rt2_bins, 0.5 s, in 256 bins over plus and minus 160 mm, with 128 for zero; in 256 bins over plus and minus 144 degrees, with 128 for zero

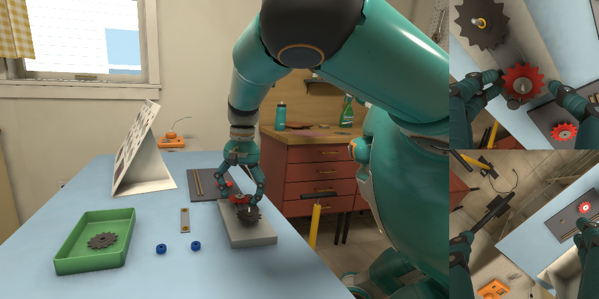R 478 -167 341, 0 0 -100, 0 100 0, 126, tips 0 -75 146, 12 74 147, -12 74 147. L 435 223 56, 0 0 -100, 100 5 0, 63, tips 0 40 145, 12 -41 146, -12 -39 147. Base. Camera 253 725 318, 40 -88 -26, -91 -42 3

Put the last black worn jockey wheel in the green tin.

0 128 128 128 128 128 128 0 128 128 128 128 128 128 128 128 128 123 136 155 128 128 130 123 128 129 128 128 128 128 128 127 128 128 128 128
